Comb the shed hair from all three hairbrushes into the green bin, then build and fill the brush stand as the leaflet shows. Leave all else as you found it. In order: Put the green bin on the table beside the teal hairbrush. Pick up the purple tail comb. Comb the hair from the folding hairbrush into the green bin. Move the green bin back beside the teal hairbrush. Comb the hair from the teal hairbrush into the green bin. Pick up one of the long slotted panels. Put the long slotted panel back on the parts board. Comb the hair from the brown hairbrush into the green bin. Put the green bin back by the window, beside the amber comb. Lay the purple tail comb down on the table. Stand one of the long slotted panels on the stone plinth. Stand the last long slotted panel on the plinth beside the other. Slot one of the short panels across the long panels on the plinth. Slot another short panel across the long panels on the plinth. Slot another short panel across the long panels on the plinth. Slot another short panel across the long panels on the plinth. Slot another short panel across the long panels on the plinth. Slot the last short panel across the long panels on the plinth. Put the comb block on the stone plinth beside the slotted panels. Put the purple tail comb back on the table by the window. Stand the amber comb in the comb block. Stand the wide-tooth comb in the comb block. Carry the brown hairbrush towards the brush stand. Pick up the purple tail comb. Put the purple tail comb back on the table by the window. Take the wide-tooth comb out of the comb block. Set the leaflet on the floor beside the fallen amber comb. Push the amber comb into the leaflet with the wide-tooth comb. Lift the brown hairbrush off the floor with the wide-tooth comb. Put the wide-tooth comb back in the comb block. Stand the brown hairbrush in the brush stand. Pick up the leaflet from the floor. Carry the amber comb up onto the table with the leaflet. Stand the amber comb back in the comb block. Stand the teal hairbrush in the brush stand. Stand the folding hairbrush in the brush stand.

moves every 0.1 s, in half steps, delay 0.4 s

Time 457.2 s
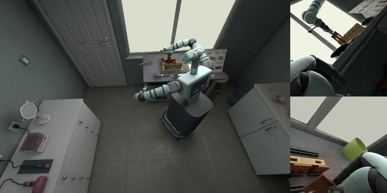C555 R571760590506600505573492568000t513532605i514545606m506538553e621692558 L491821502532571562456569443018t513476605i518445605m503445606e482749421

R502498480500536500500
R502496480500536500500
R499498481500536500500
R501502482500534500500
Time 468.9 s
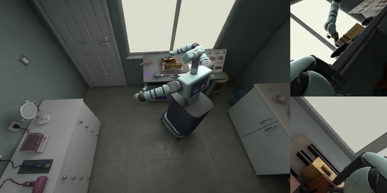C555 R573788614499600507498493600000t512530604i514543605m505537558e639712569 L491821502532571562456569443018t513476605i518445605m503445606e483749421

R503494499
R503490499m500501498
R503478499
R503460499
R502438497
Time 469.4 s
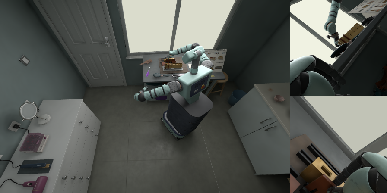C555 R573788614499600507498493600000t513530604i514543605m505537555e639712569 L491821502532571562456569443018t513476605i518445605m503445606e483749421

R502418497
R504412498498502499500
R503416495498506499500
R503430490500512500500
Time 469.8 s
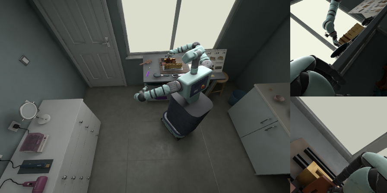C555 R573782614499600508498492600000t512530604i514543605m505538553e640709569 L491821502532571562456569443018t513476605i518445605m503445606e483749421

R506452482500520500500
R506474478500528500500
R508488475500534500500
R509494473500536500500
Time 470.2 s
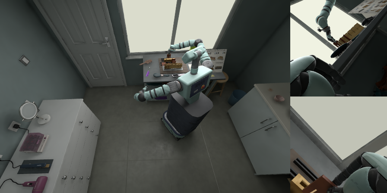C555 R573764613499600507501493600000t512530604i514543605m505538553e642699567 L491821502532571562456569443018t513476605i518445605m503445606e483749421

R508496470501536498500
R508498470499536497500
R508498470498536499500
R509498473500536500500
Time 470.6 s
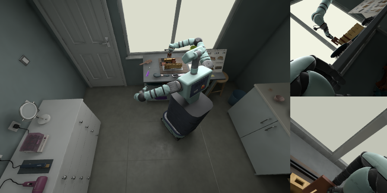C555 R574760608501600507523493597000t512530604i514543605m505538553e639694565 L491821502532571562456569443018t513476605i518445605m503445606e483750422

R509498473500538500500
R510498471500538500500
R508496470500536500500
R507496472498536499500
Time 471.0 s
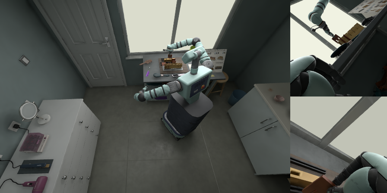C555 R575760602503600507548493587000t512530604i514543605m505538553e633692563 L491821502532571562456569443018t513476605i518445605m503445606e483749422

R509498473498536499500
R510498471500536500500e477510496
R510498471500536500500e481510496
R509498473498536499500t502510497e482514494
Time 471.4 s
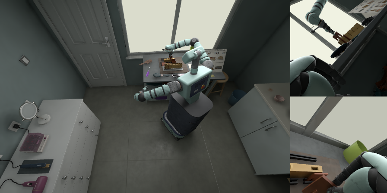C555 R577760596505600506571493570000t512530604i514543605m505538553e627691561 L491821502532571562456569443018t513476605i518445605m503445606e483749421

R509498473498536499500
R510498471500536500500
R510496471500536500500
R509498473500536500500
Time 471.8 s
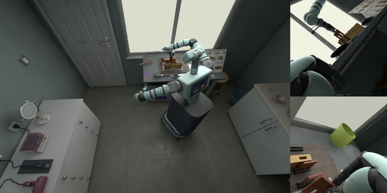C555 R578760590506600504587493548000t512530604i514543605m505538553e623692560 L491821502532571562456569443018t513476605i518445605m503445606e483749421

R508502475500532500500
R509504477498528499500
R509504484498520499500
R506504490500512500500
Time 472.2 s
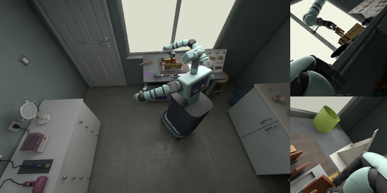C555 R580760584507600502597493522000t513530604i514543605m505538553e621693559 L491821502532571562456569443018t513476605i518445605m503445606e483749421

R505504496500506500500
hold
hold
hold
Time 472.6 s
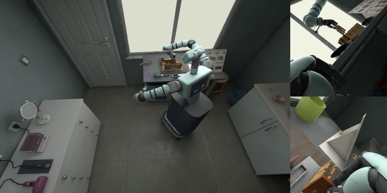C555 R581761580508600500600492505000t513530604i514543605m505538553e620695559 L491821502532571562456569443018t513476605i518445605m503445606e483749421

R504498498502502501500
R504500498502504501500
R505502499502506501500
R505502499502508501500
R505504499502506501500
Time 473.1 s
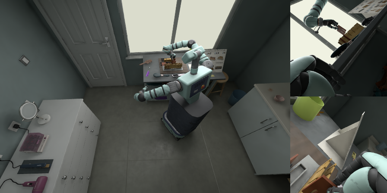C555 R581762579508600500600492502000t513530604i514543605m505538553e620696560 L491821502532571562456569443018t513476605i518445605m503445606e483749421

R505508499502506501500
R505512499
R504514498
R503520499
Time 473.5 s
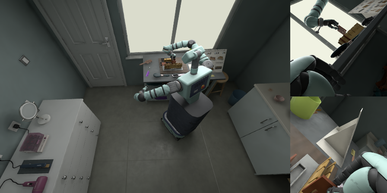C555 R581763579507600501600493497000t513530604i514543605m505538553e621696560 L491821502532571562456569443018t513476605i518445605m503445606e483749421

R503524499
R503520499
R503512499
R504506498
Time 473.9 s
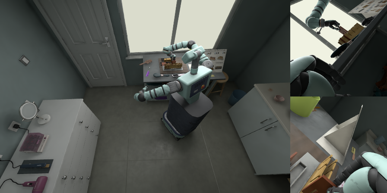C555 R581766579507600502600493495000t513530604i514543605m505538553e621699561 L491821502532571562456569443018t513476605i518445605m503445606e483749421

hold
hold
hold
R503498499
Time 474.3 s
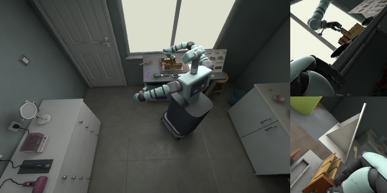C555 R581770579507600501600493495000t513530604i514543605m505538553e621702562 L491821502532571562456569443018t513476605i518445605m503445606e483749421

R503500499
R503504499
R503506499
R503508499500502500500
R503512499
R503518499t503510497i501492497
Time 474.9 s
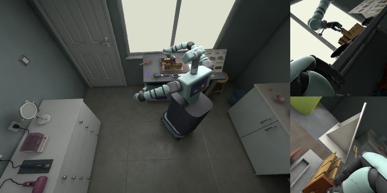C555 R581771579507600502600493495000t513530604i514543605m505538553e621702562 L491821502532571562456569443018t513476605i518445605m503445606e483749421

R504522498
R504526498
R504528500
R504522500
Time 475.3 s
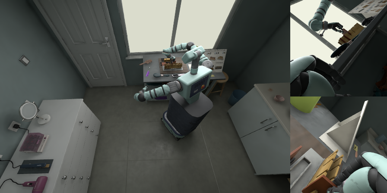C555 R581773579507600501600493494000t513530604i514543605m505538553e620704562 L491821502532571562456569443018t513476605i518445605m503445606e483749421

R503514499
hold
hold
Rt502507498i501494498
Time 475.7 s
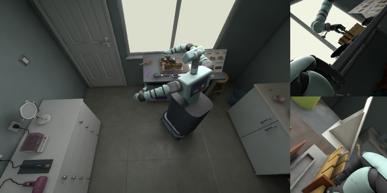C555 R581780579508600501600493494000t513531604i514543606m505538553e620709563 L491821502532571562456569443018t513476605i518445605m503445606e483749421

Rt500502499i500498499
Rt500499500i500501500
Rt500499500i500501500
Rt501498500i500502500
R504498498t501498500i500502500
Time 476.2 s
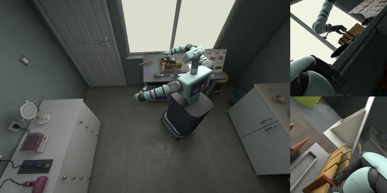C555 R581782579507600501600493494000t513531604i514544606m505538553e619710563 L491821502532571562456569443018t513476605i518445605m503445606e483749421

Rt500494500i499507500m500500501
Rt500491500i499511500m500499504
Rt500494500
Rt500498500m500499506
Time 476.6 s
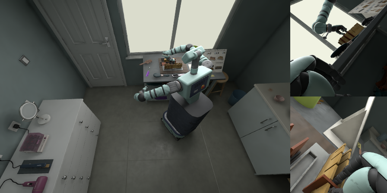C555 R581782579507600501600493494001t513528605i514545606m505538553e619710563 L491821502532571562456569443018t513476605i518445605m503445606e483749421

hold
Rm500500504
R503496499
R503490499m500500502
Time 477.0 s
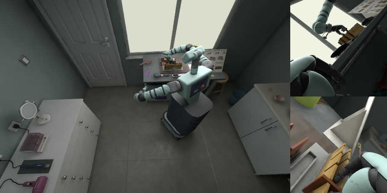C555 R582782579507600501600493494012t513521605i513555606m505537557e619710563 L491821502532571562456569443018t513476605i518445605m503445606e483749421

R503484499
R504472500500496500500
R505462503498492499500m500501501
R508462507498484499500
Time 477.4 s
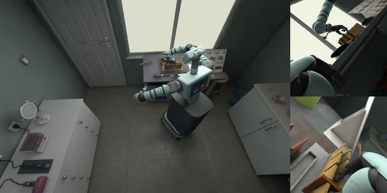C555 R581782579507600501600493494012t513522605i513557606m505536561e619710563 L491821502532571562456569443018t513476605i518445605m503445606e483749421

R509468512500474500500
R512480519500462500500
R515492523500454500500e520488505
R515498523500450500500e527494509
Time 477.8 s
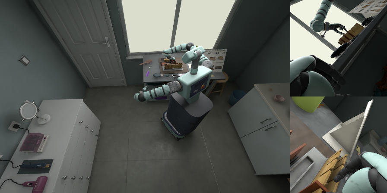C555 R582775580508600501600492499012t513522605i513557606m505536562e620706562 L491821502532571562456569443018t513476605i518445605m503445606e483749421

R516500524500450500500
R515500525500450500500
R514498524500450500500
R515500523500450500500
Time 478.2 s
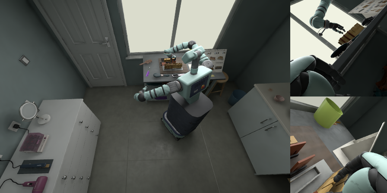C555 R584772584507600503596492528012t513522605i513557606m505537563e624700563 L491821502532571562456569443018t513476605i518445605m503445606e483749421

R516500524500448500500
R515500525500448500500
R515500525500450500500
R516500524500450500500
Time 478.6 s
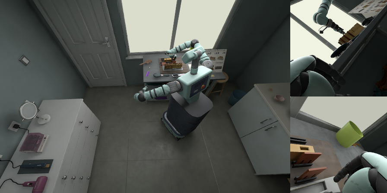C555 R586773590506600505578492563012t513522605i513557606m505537563e631698565 L491821502532571562456569443018t513476605i518445605m503445606e483749421

R516500524500450500500
R515502525500450500500
R515502523500452500500
R514508520500458500500
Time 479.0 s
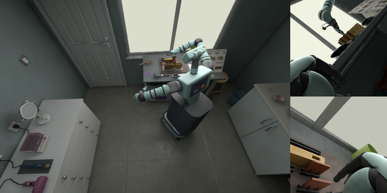C555 R589773595504600507547492588012t513522605i513557606m505537563e641696566 L491821502532571562456569443018t513476605i518445605m503445606e483750421

R511518516500466500500
R507528511499478502500
R504532505499488502500
R503526502
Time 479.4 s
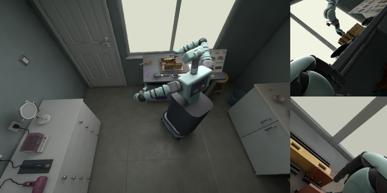C555 R592774601502600508512492599012t513522605i513557606m505537563e653696567 L491821502532571562456569443018t513476605i518445605m503445606e483750421

R503518499
R503508499
hold
hold
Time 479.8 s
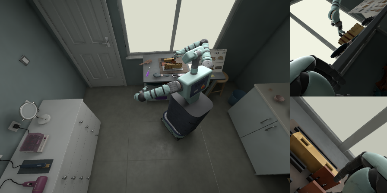C555 R593781603500600507497493600012t513522605i513557606m505537563e658700568 L491821502532571562456569443018t513476605i518445605m503445606e483750421

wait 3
R501496498
hold
R501498498
R500498500
hold
hold
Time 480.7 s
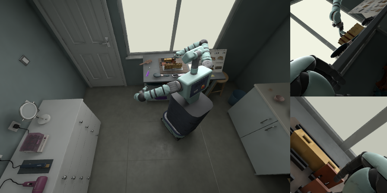C555 R593783603500600507497493600012t513522605i513557606m505537563e657701568 L491821502532571562456569443018t513476605i518445605m503445606e483750421

R504500498
R504504498
R503508499
R500512500
R501514498
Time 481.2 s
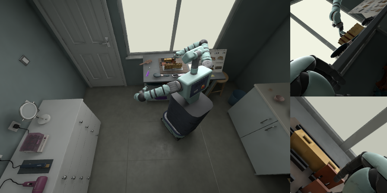C555 R593783603500600507497493600012t513522605i513557606m505537563e657701569 L491821502532571562456569443018t513476605i518445605m503445606e483750421

R503514499
R503510499
R503506499
hold
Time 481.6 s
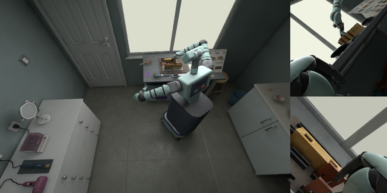C555 R593785603500600507497493600012t513522605i513557606m505537563e657703569 L491821502532571562456569443018t513476605i518445605m503445606e483750421

hold
R501496498
hold
Rt500503500i500496500
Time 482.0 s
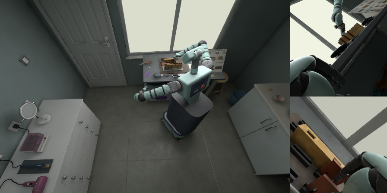C555 R593788603500600507497493600012t513522605i513557606m505537563e656705569 L491821502532571562456569443018t513476605i518445605m503445606e483749421

Rt500505500i500494500
Ri500494500
Rt500505500i501494500
Rt500505500i501494500
Rt500505500i501494500
Rt499505500i500493499
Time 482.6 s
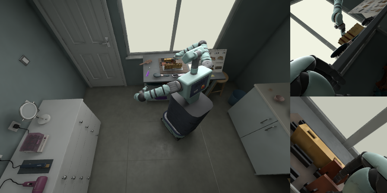C555 R593788603500600507497493600009t513524605i513554606m505537563e656705569 L491821502532571562456569443018t513476605i518445605m503445606e483750421

Rt499505500i500495499
Rt500502499
Rt501506497i501493497m500500498
Rt501508496i502490496m500500497
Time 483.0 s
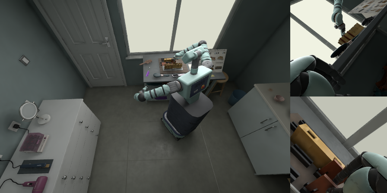C555 R593788603500600507497493600000t513530605i514547606m505537563e656705569 L491821502532571562456569443018t513476605i518445605m503445606e483750421

Rt501509497
Rm500500497
Ri501492497
Rm500500497
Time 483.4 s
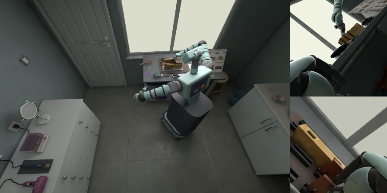C555 R593788603500600507497493600000t513531605i514545606m505537562e656705569 L491821502532571562456569443018t513476605i518445605m503445606e483750421

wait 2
Rm500500498
hold
R503492499
R503484499m500500498
R501468498
R502450497
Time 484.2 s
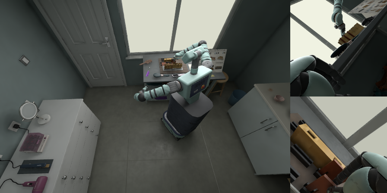C555 R593788603500600507497493600000t513531604i514544605m505537556e656705569 L491821502532571562456569443018t513476605i518445605m503445606e483750421

R503428499m500501498
R503414499
R502414497500502500500
R501422494500508500500
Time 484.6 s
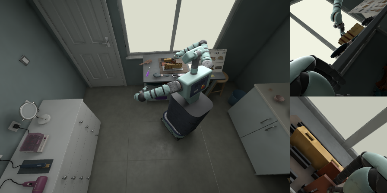C555 R593785603500600507497493600000t513531604i514544605m505537554e657703569 L491821502532571562456569443018t513476605i518445605m503445606e483750421

R501442491500518500500
R501464487500524500500
R500480484501530498500
R501492482501536498500
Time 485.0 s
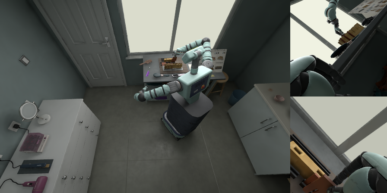C555 R593768603500600508498492600000t513531604i514544605m505538552e661694566 L491821502532571562456569443018t513476605i518445605m503445606e483750421

R500498479500536500500
R500498479500536500500
R500496479500536500500
R500496479498536499500
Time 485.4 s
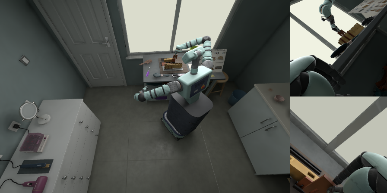C555 R593760600501600508515492599000t513531604i514544605m505538552e658689564 L491821502532571562456569443018t513476605i518445605m503445606e483750422

R502498480498536499500
R502498480500536500500
R502498480500536500500
R500498479500536500500
